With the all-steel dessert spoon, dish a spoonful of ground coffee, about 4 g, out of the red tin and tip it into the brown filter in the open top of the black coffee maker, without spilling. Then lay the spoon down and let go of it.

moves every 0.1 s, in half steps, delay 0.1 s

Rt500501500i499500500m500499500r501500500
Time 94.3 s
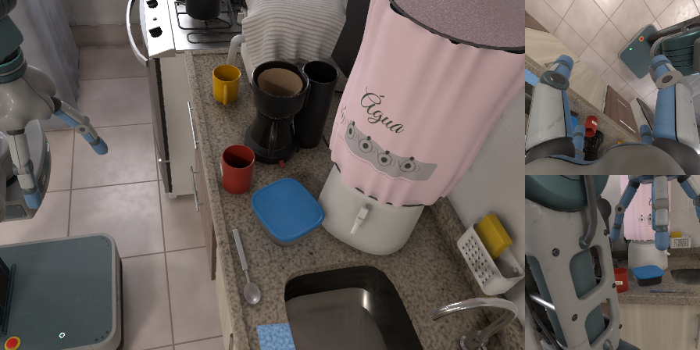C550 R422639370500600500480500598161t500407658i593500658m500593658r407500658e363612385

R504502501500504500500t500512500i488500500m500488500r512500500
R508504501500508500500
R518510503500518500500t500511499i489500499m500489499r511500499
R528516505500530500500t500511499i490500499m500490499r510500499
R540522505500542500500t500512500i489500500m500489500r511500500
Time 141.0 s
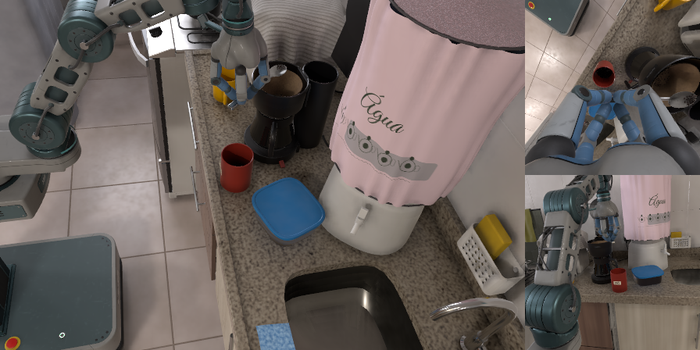C550 R503659437511599501599489508012t500485656i515500656m500516657r485500657e429622432

R531512485497472481500
R532508481495470479500
R534506479495468479500
R535504484493468479500
R535502486491470478500
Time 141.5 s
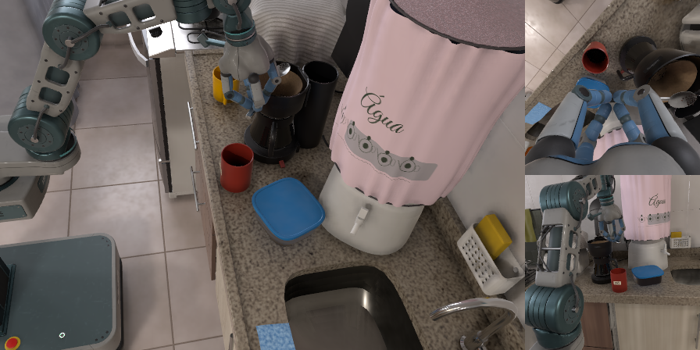C550 R512661433528596502591473533012t500485656i515500656m500516657r485500657e425619428

R536498490489470478500
R536496492488470478500
R535494487488472476500
R532492493488474476500
R527490496486476473500
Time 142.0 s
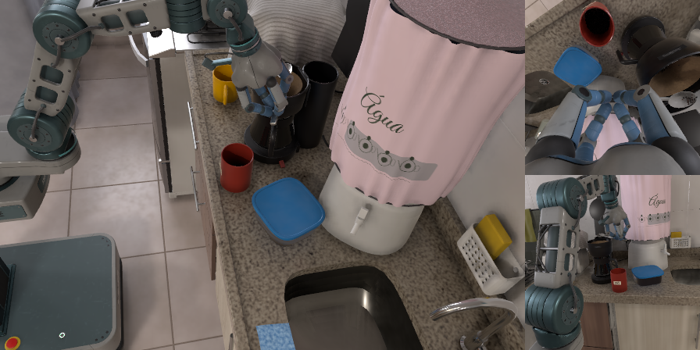C550 R522660431546589502572462558012t500485656i515500656m500516657r485500657e421618428

R525490498487478471500
R518492499489482470500
R512494498491488468500
R501490494491492470500
R490484488490496476500
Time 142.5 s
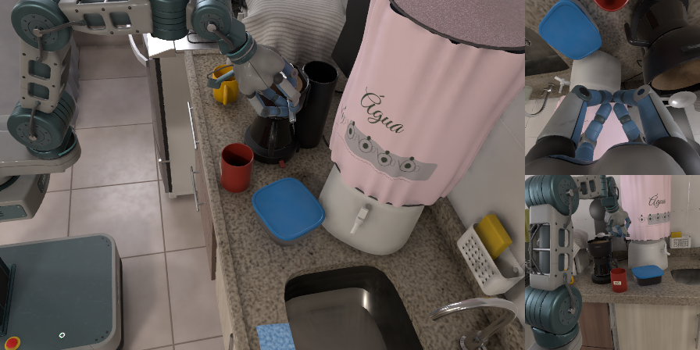C550 R528658430567575503550453573012t500485656i515500656m500516657r485500657e411614429

R481472479484498485500
R475462469479500494500
R468452462471500503500
R464448458468500511500
R464448458465500514500
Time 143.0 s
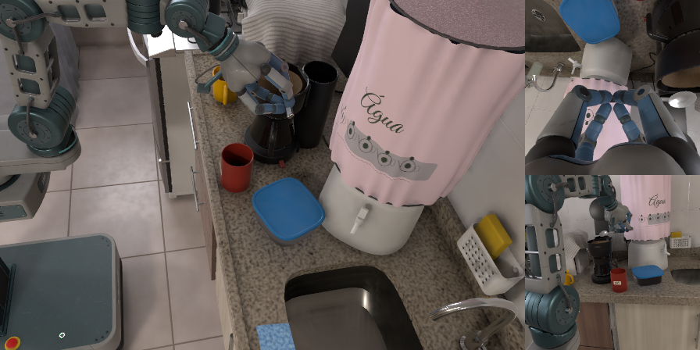C550 R522649422572569491545464582012t500485656i515500656m500516657r484500657e403613432

R466454460465502516500
R467466468465502516500
R472484475465502514500
R476504484465502514500
R481520491465502516500
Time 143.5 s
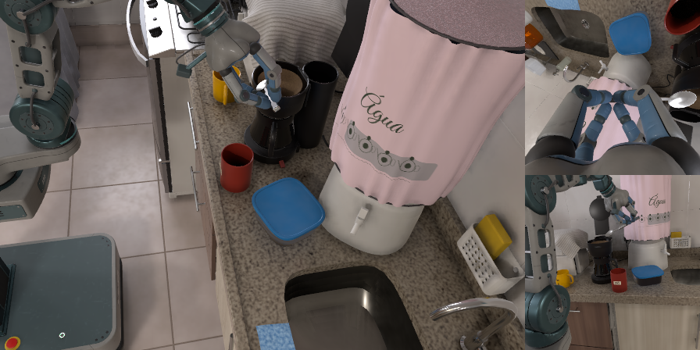C550 R513640413563571469547496588012t500485656i515500656m500516657r484500657e406614441

R488532500463502516500
R493542505463502514500
R496548512465500514500
R497550516465500514500
R501552518465502514500
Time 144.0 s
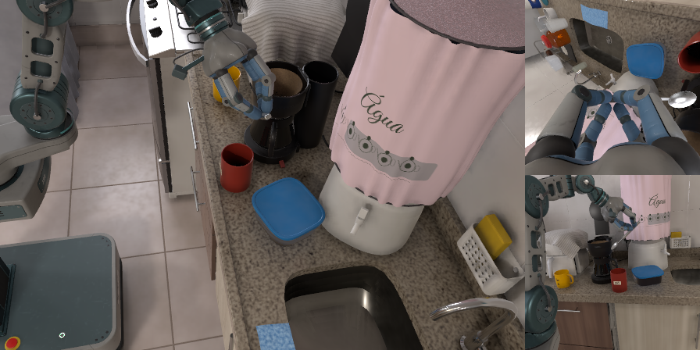C550 R511649413554566448545530584012t500485656i515500656m500516657r484500657e411616451

R503552521465502514500
R501548520469500513500
R501540516474500510500
R500528512483500507500
R503518509489500504500
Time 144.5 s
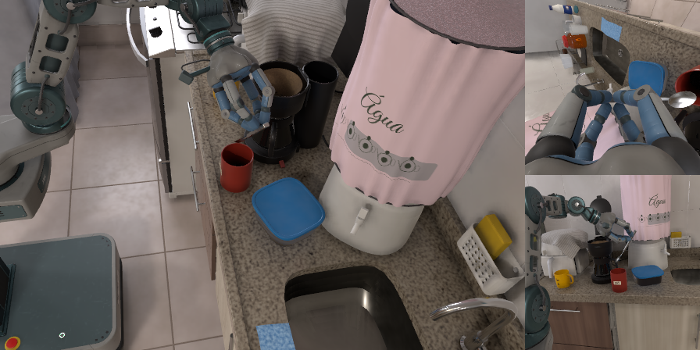C550 R511661417547555431541556572012t500485656i515500656m500516657r484500657e417620459

R501508504
hold
R500500500500502500500
hold
hold
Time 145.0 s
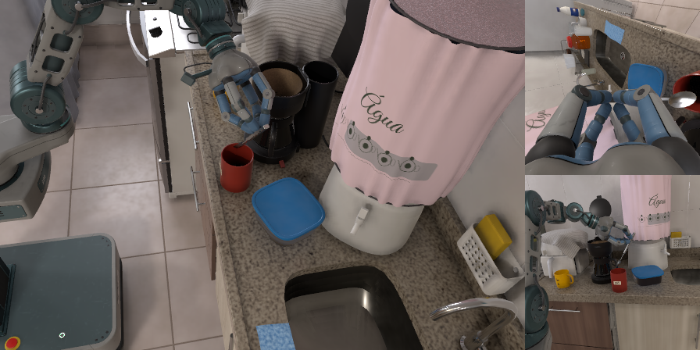C550 R511662418546553429540559570012t500485656i515500656m500516657r484500657e418621460

hold
hold
hold
R499500496
hold
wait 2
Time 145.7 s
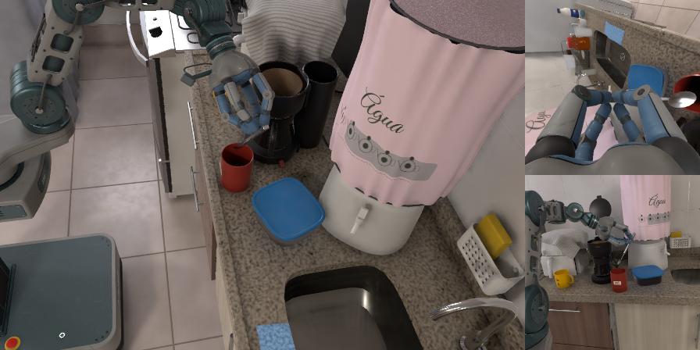C550 R511662417546553429541559570012t500485656i515500656m500516657r484500657e418621460

hold
R492514511487500492500
R483532519472498483500
R475552528467498480500
R473566526467500480500
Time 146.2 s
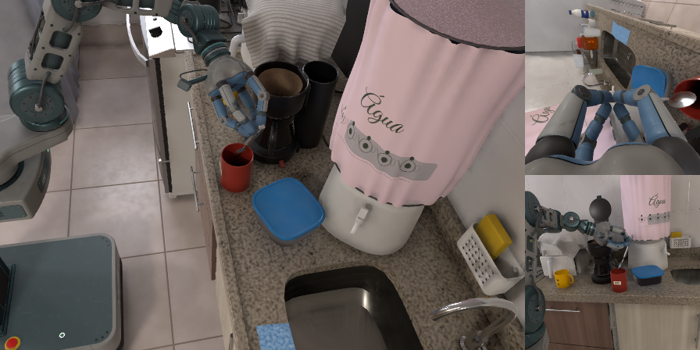C550 R508668420551537422546565561012t500485656i515500656m500516657r485500657e416622465

R472574520469500481500
R475576518470500483500
R481564515480500487500
R490552509489500492500
R496532501
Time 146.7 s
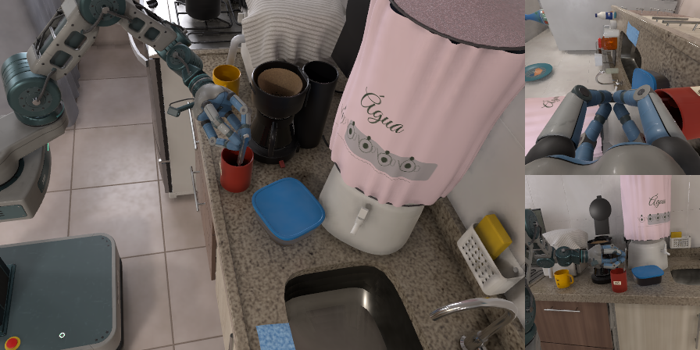C550 R503683424555511417556569546012t500485656i515500656m500516657r484500657e425634477

R500526500505500505500
R508526491514502514500
R514528488523502520500
R516530490529500523500
R517534493531500523500t500526482m500462470r538500469
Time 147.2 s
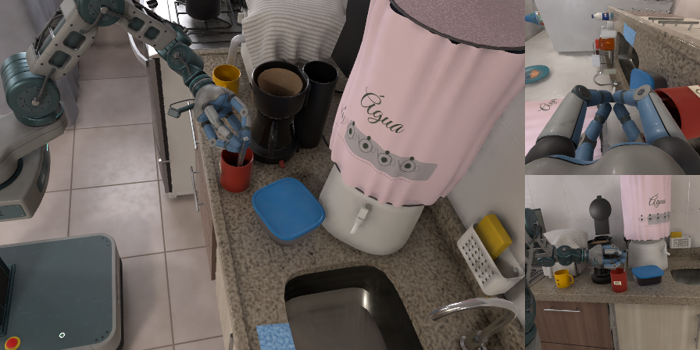C550 R504683423553523418552567553011t500486656i515500656m500516657r484500657e423630473

R519536497531500521500
R520524501529498519500
R512502498526498514500
R507502497520498512500
R506506499514498511500
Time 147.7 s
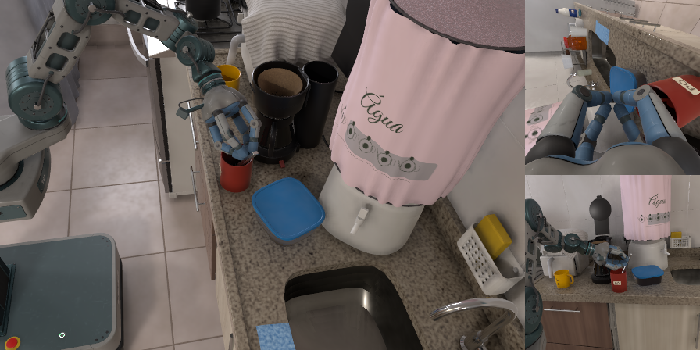C550 R507689422548548427542561568010t500487655i514500656m500516657r484500657e421625466

R502504500513500508500
R501496494511500506500
R506490491511500506500
R511484482517500509500
R516482476522500514500
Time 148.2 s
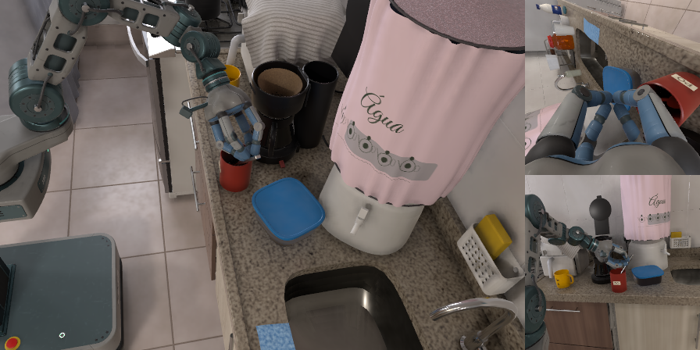C550 R509688421544560433538555574010t500487655i514500656m500516657r484500657e420623461

R517482470526500516500
R519486469528500517500
R520492467532500517500
R520498467533500520500
R520506467535500520500
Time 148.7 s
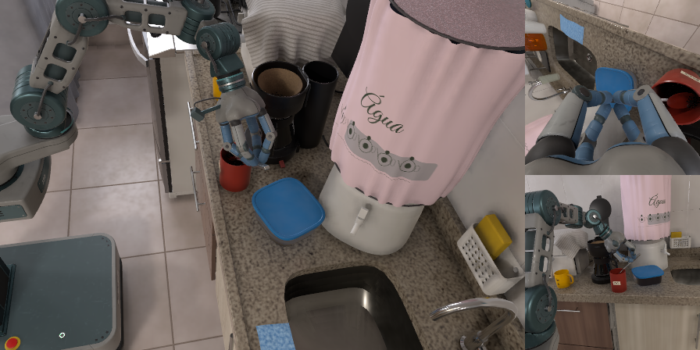C550 R513686413533581451530540587010t500487655i514500656m500516657r484500657e425622449

R519514469535498520500
R517516472534498518500
R514516476534500518500
R511516482532500515500
R509518481528500513500
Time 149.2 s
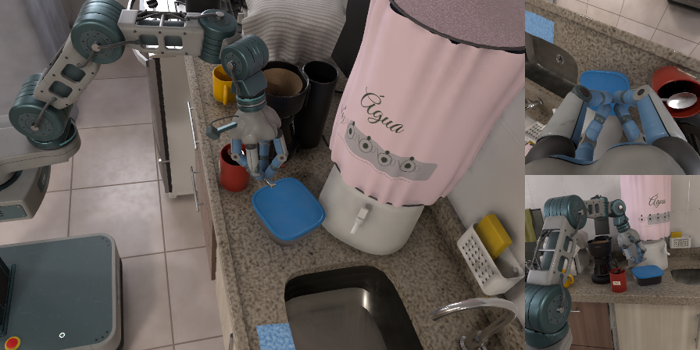C550 R517690408518596478525517595011t500487655i514500656m500516657r484500657e436628434

R507516485524500512500
R508514487523500510500
R512514488521498510500
R509510485519500509500
R509504485513500506500
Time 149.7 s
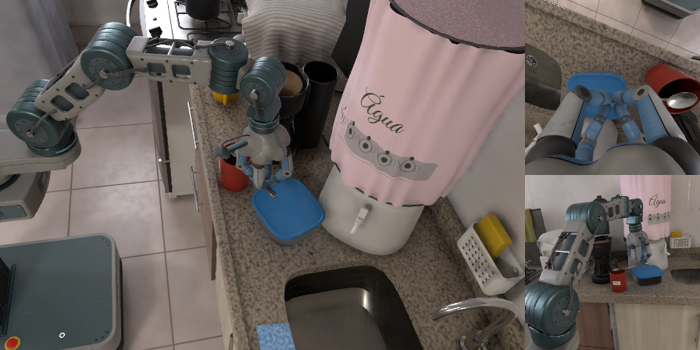C550 R519694404508600497523501597011t500487656i514500656m500516657r484500657e443633423

R508494487508500503500
R508488491
R506486491
R503492496
R500498498500500500500
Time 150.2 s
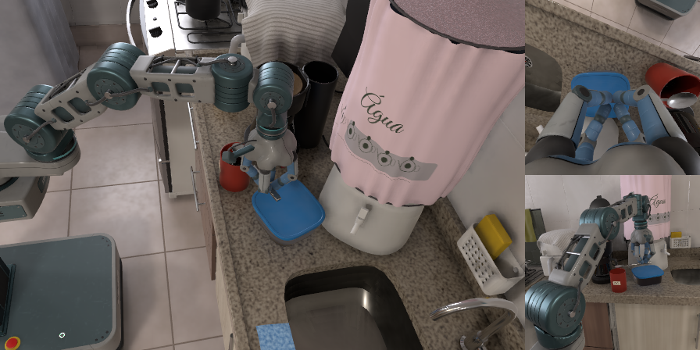C550 R520691402507600499523499597011t500487656i514500656m500516657r484500657e446637416

hold
hold
hold
R496494497500504500500
R490484496500508500500
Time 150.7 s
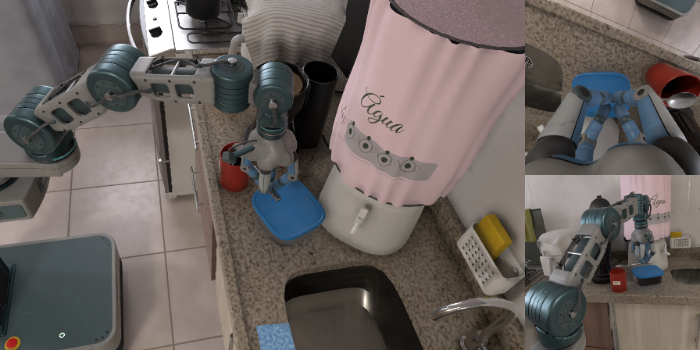C550 R520691402507600499524499597011t500487656i514500656m500516657r484500657e446637416

R483470493502514500500e480478485
R476456488502520500500e476468464
R468442483502528500500e467466454
R460436483502534498500e463468467
R457436493502538498500e465470488
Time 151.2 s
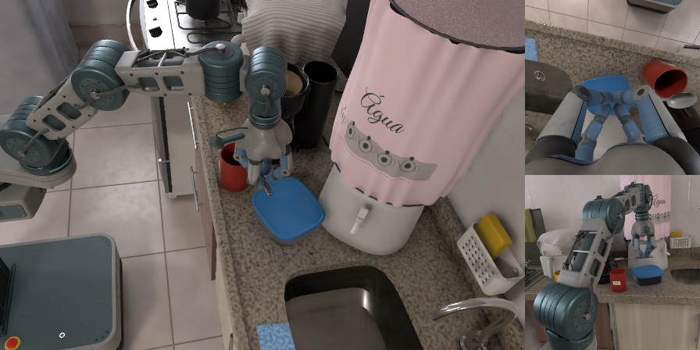C550 R514678398507600499544498590011t500487656i514500656m500516657r484500657e439629409

R459438501504538501500e473476504
R464440506504538501500
R468446511504538501500
R470452519504538501500
R477460531502536500500
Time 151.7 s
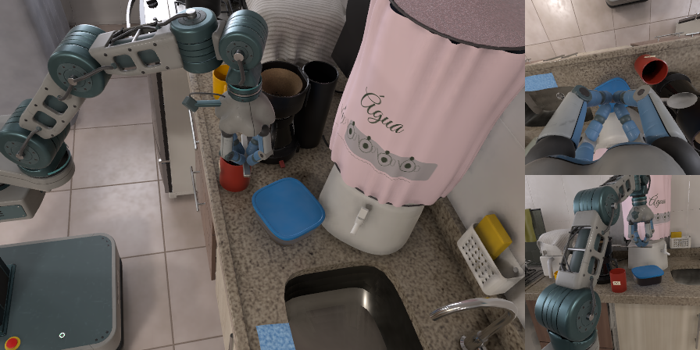C550 R504662402508600499574495567011t500487656i514500656m500516657r484500657e433624411

R482470537502536500500
R486476546504536501500
R491484553504536501500
R495490556504534501500
R496494560504530503500
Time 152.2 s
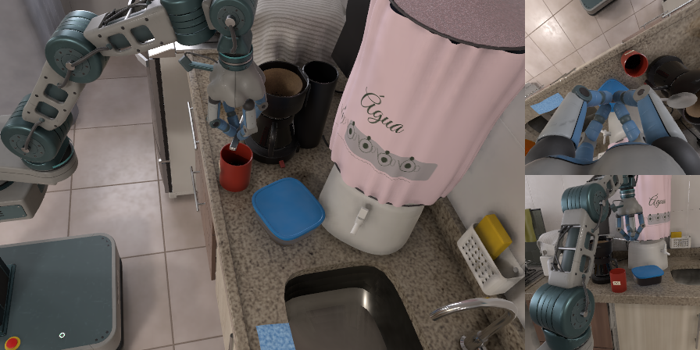C550 R501658413508600500590493543011t500487656i514500656m500516657r484500657e430622419

R498498559504530501500
R500500559502530500500
R500500561502530500500
R500502561504528501500
R501502557504528499500
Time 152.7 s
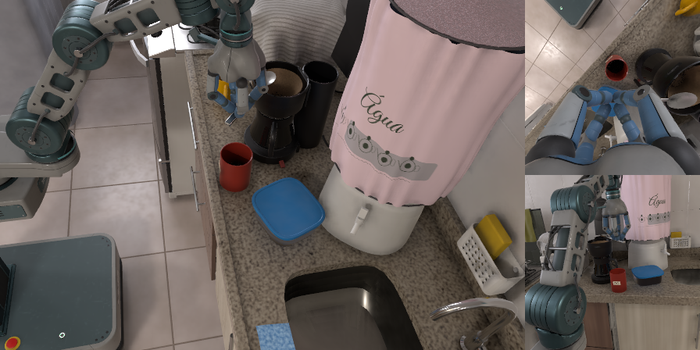C550 R501658429507600500598493517011t500487656i514500656m500516657r484500657e431622428

R504502549503522496500
R508504540501514494500
R514506525501502492500
R521508508500490488500
R526510492499478484500
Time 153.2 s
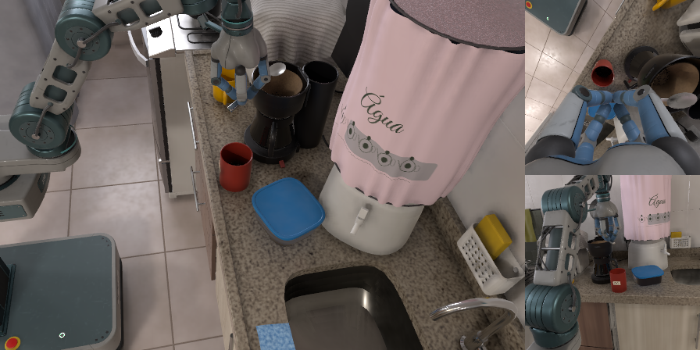C550 R504659437513599501599487509011t500487656i514500656m500516657r483500657e429621432

R531510483497472479500
R534508479495468479500
R534506479495468479500
R535504486493468479500
R535500486491470478500
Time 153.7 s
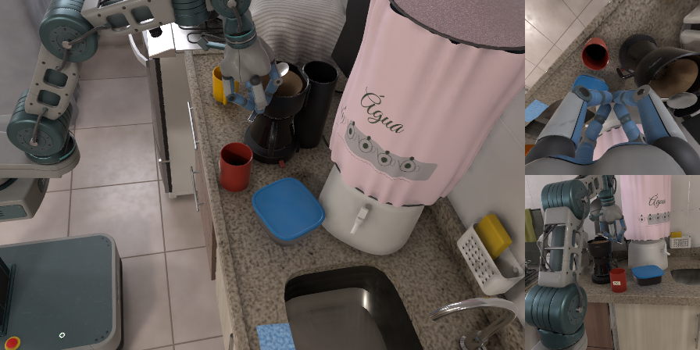C550 R514661432531595502588470538011t500487656i514500656m500516657r483500657e424619427

R536498490489470478500
R536496490488470478500
R534494489488472478500
R532492493486474475500
R529490497486476473500
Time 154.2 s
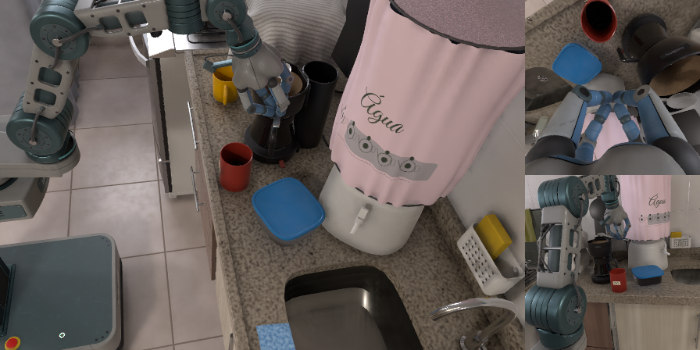C550 R523660430547588502570461560011t500487656i514500656m500516657r483500657e421617427

R525490498487478471500
R519492497489484470500
R512492498491488468500
R501488494491492470500
R490484486490496476500
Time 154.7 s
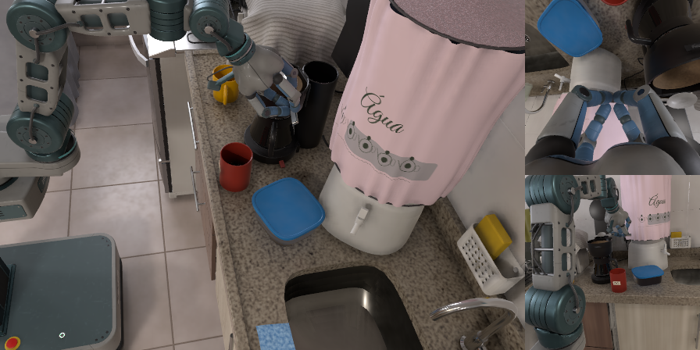C550 R528658430568573502548452573011t500487656i514500656m500516657r483500657e411614427

R479474478484498485500
R472462471479498494500
R467452464471500503500
R464448458468500511500
R464448460465500514500
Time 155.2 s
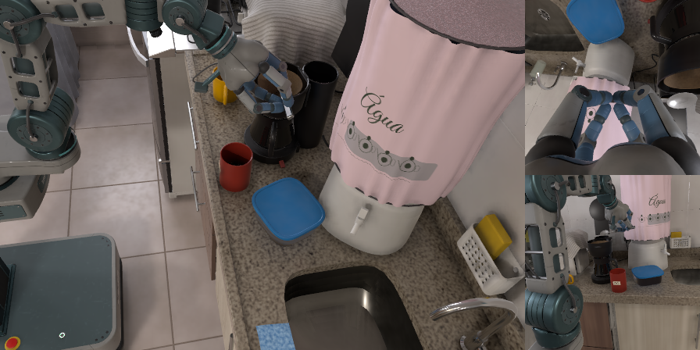C550 R521647421571569489545467583011t500487656i514500656m500516657r483500657e403612430

R464454462465502514500
R467468468465502514500
R472482475465502516500
R476502484465502516500
R481520493465502514500
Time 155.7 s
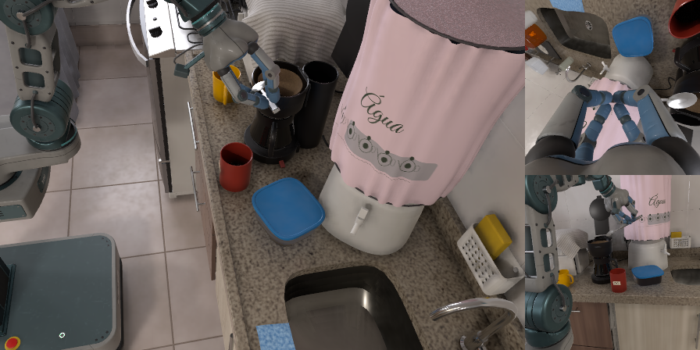C550 R513640412562571467547500588011t500487656i514500656m500516657r483500657e406613439

R486534500463502514500
R491542505463502514500
R496548512465500516500
R497550516465500516500
R501552518465502514500
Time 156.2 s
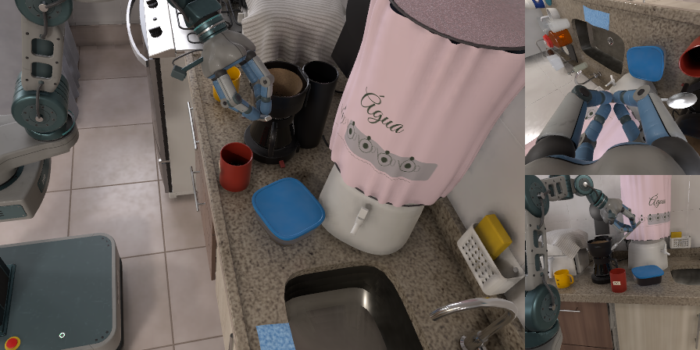C550 R510650413553565446545533583011t500487656i514500656m500516657r483500657e410615449

R502552523465502513500
R502548523470500511500
R501540516474500510500
R500528510483500507500
R501518506489500504500
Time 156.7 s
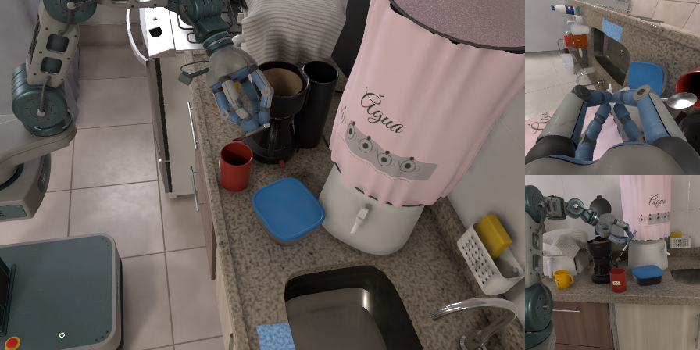C550 R510661417548554431540557572011t500487656i514500656m500516657r483500657e417619458

R499508504
hold
hold
hold
R497508506493498495500
R496516512486496489500
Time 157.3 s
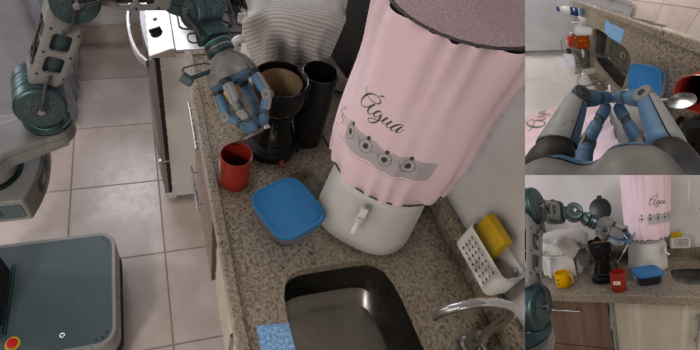C550 R510663418548551429541559570011t500487656i514500656m500516657r483500657e417620459

R493520517482496487500
R493524519482496487500
R492542521476498484500
R493560529471500481500
R496574536469500481500
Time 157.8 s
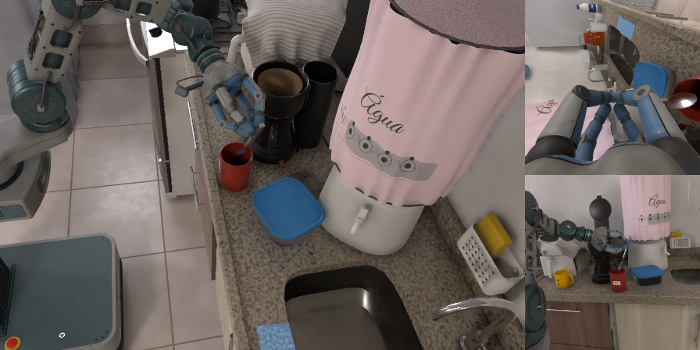C550 R509671423556529422548566558011t500487656i514500656m500516657r483500657e418623467

R496576534470500483500
R494566521478500488500
R496550512487500492500
R498532502496500497500
R500520498504500503500
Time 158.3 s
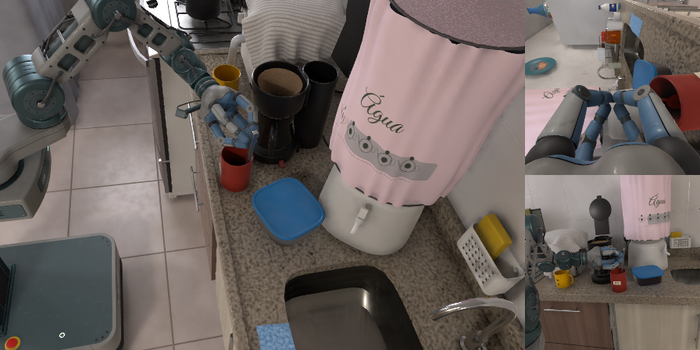C550 R507684428558509419555569547011t500487656i514500656m500516657r483500657e428637479

R504520490514500511500
R505520485523502518500
R503522482527500521500
R501526482527500523500
R498528486528500525500
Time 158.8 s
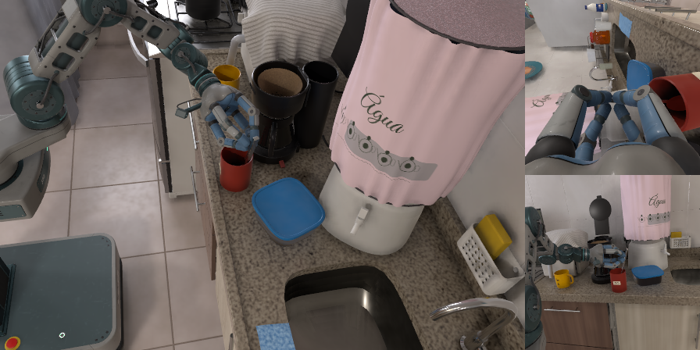C550 R508684425557526422550564558012t500486656i513500656m500517657r484500657e424629472

R496532487526500525500
R498522489523498520500e478478472
R497504491520498515500
R496502497516498511500
R500504498513500508500
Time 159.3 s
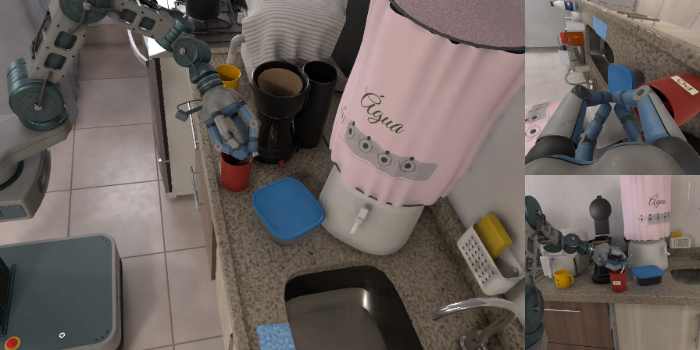C550 R507690423551549430540559570013t500486656i513500656m500517657r484500657e419623465

R503498494511500508500
R506488491511500506500
R511482482515500509500
R514482474520500513500
R519482471526500516500
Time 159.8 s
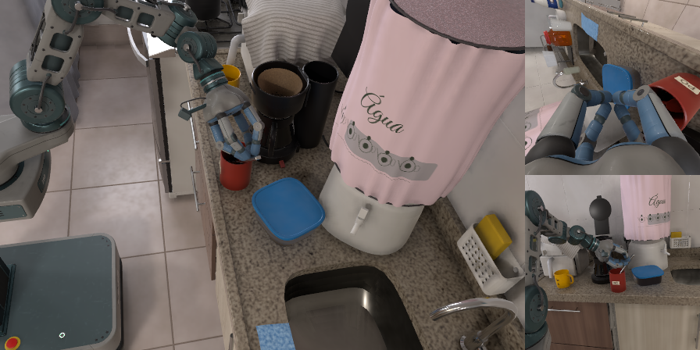C550 R509688420547562437535553577013t500486656i513500656m500517657r484500657e418621458

R519486469530500517500
R519492469532500517500
R520498467533500520500
R520506467535500522500
R519512469535500520500
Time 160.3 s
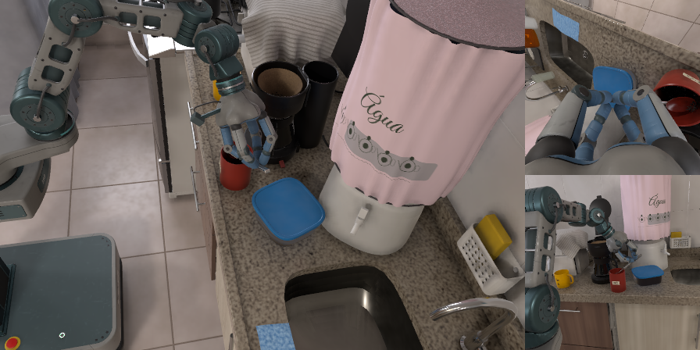C550 R514687412533584457528535589012t500486656i513500656m500517657r484500657e424621445

R516516474535500520500
R514518478535500520500
R513520480532498517500
R511520482528500517500
R509516485526500514500
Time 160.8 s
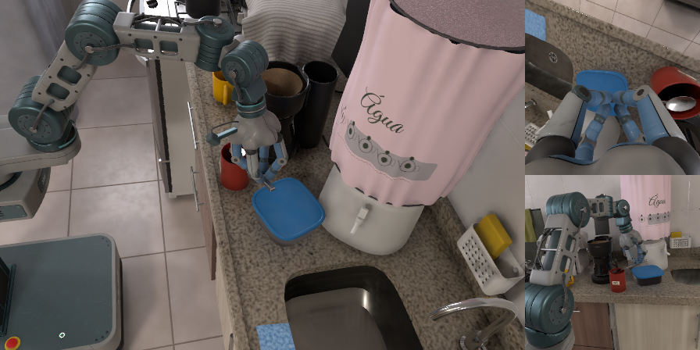C550 R517692407517597485524511596012t500486656i513500655m500517657r484500657e435626431

R508516489522500512500
R508514487521500510500
R508512487519500509500
R509504485513500508500
R508496487505500507500
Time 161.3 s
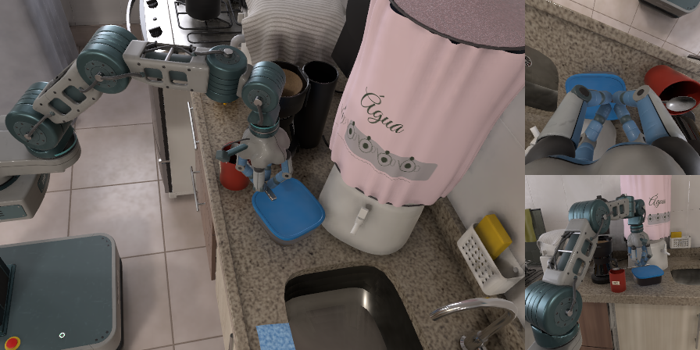C550 R518694404508600498523500597012t500486655i513500655m500517657r484500657e442632419

R507488493
R507486495
R503490494
hold
hold
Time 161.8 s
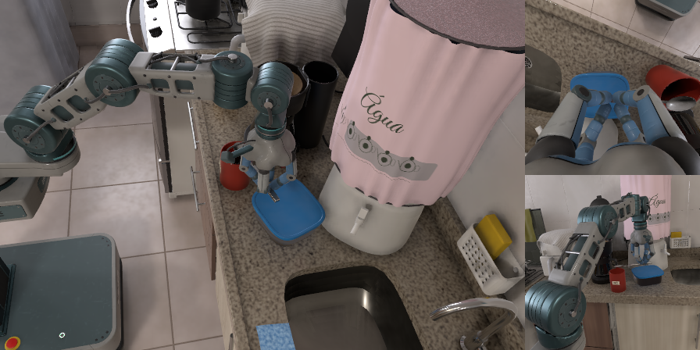C550 R520692403507600499523500597012t500486655i513500656m500517657r484500657e445635417

hold
hold
R504494501496500497500
R501486504491498492500e497496542
R496474512484498487500e482476548
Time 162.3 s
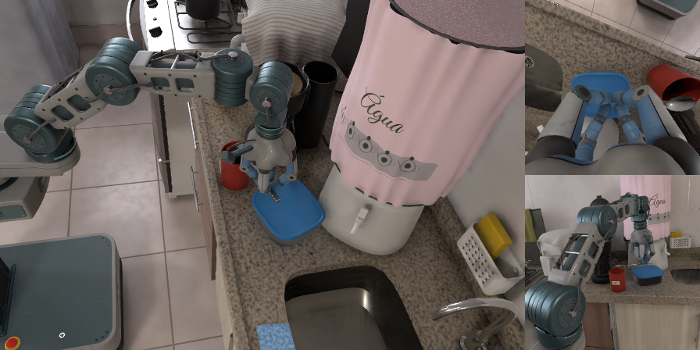C550 R520690403509600497523501597012t500486656i513500656m500517657r484500657e445635421

R492466513475498482500e464458547
R486460510469498481500e453452549
R486460512467498480500e449458552
R487460520467498478500e444462556
R484462522467498478500e442466553
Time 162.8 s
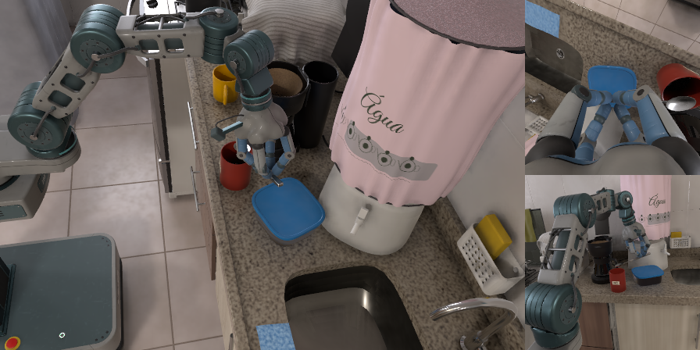C550 R519680406527593474523521595012t500486655i513500656m500517657r484500657e433624433

R482460521467500478500
R482462523467500478500
R483466528467498478500
R481468529467498478500
R479470531467498478500
